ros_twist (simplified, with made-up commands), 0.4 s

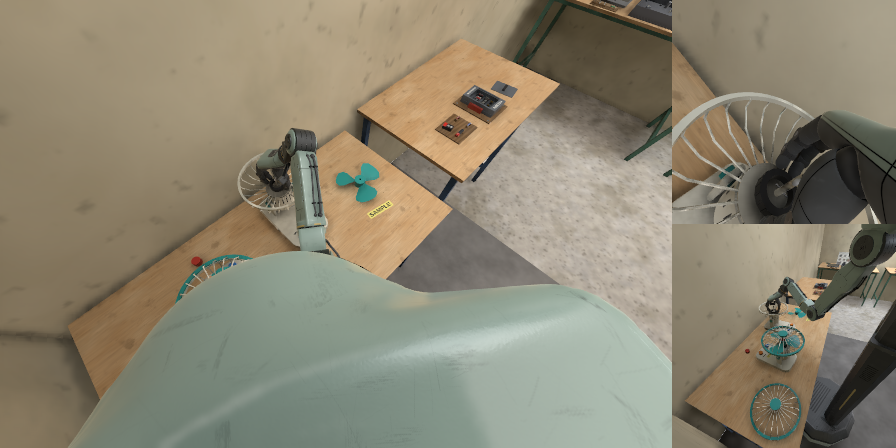R 675 -53 181, 1 -1 -100, 78 63 0, 58, tips 19 18 148, 30 95 150, 8 94 150, -13 48 80. Base. Camera 88 -26 915, 42 -19 -89, -40 -92 0

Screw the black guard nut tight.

twist: {linear: {x: 0.002, y: 0.000, z: 0.000}, angular: {x: 0.00, y: 0.00, z: 1.45}}
gripper: {position: 0.058}
thumb: {thumb_x: 0.000, thumb_y: 0.000, thumb_z: 0.000}
index: {index_x: 0.000, index_y: 0.000, index_z: 0.000}
middle: {middle_x: 0.000, middle_y: 0.000, middle_z: 0.000}
ring: {ring_x: 0.000, ring_y: 0.000, ring_z: 0.000}
cmd_vel: {linear: {x: 0.000, y: 0.000}, angular: {z: 0.000}}
